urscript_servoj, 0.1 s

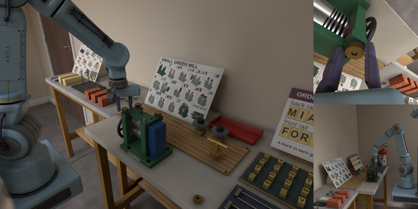R joints 35 7 23 129 -17 52 -77, 389 -81 1033, 0 1 -100, -80 60 1, 32. Torso joints 518. Base. Camera 0 -670 1369, 64 64 -42, 71 -71 -1
servoj([0.6134, 0.1217, 0.3975, 2.2483, -0.2962, 0.9148, -1.3430])
rq_move(140)
set_torso([0.518])
set_base([0.000, 0.000, 0.0000])

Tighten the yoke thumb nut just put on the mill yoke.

servoj([0.7440, 0.1261, 0.5183, 2.2528, -0.3160, 0.9127, -1.7528])
